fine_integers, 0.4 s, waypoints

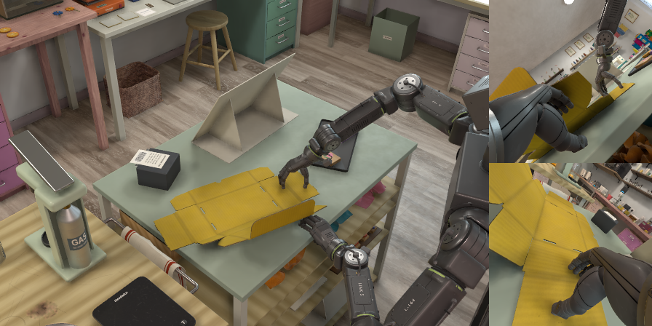R 591 -188 816, -4 13 -99, 91 41 2, 60, tips 13 3 104, 18 75 105, 3 75 105, -10 76 102, -23 78 91. L 462 36 862, 60 -43 -67, -55 38 -74, 49, tips 13 -9 104, 18 -70 105, 3 -71 105, -10 -71 102, -23 -73 92. Base. Camera 220 1168 2027, 30 -72 -62, -92 -39 1
59112,-18850,81580,-16495,-25456,-1417,5957,1266,296,10441,1764,7535,10545,344,7491,10516,-1044,7604,10220,-2350,7788,9062,46163,3626,86215,-11927,22873,-10169,4939,1269,-855,10416,1764,-7048,10526,313,-7060,10531,-1027,-7137,10246,-2299,-7325,9198,0,0,0

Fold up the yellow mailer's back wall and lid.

58143,-18606,81180,-16364,-25464,-1132,5843,1249,229,10443,1760,7554,10544,376,7158,10625,-1047,7586,10221,-2318,7808,9022,44883,4607,87015,-11218,23313,-10685,4991,1273,-840,10416,1760,-7066,10526,318,-7121,10527,-1024,-7155,10247,-2272,-7257,9202,1,4,-3
